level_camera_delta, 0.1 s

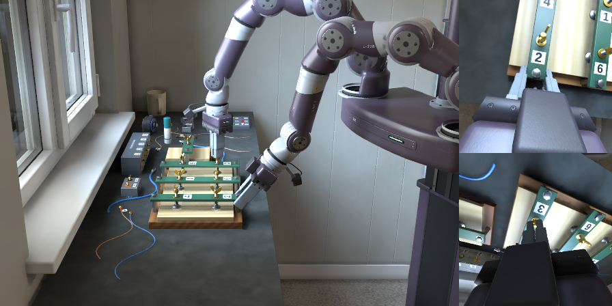R -34 589 1605, 0 100 0, 54 0 -84, 6. L 31 632 1366, -62 79 0, -1 0 100, 34. Base. Camera 687, 0 34 94, 100 0 0

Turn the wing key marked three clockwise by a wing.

R500500500500501500499 L500500500500500500466 B500500500
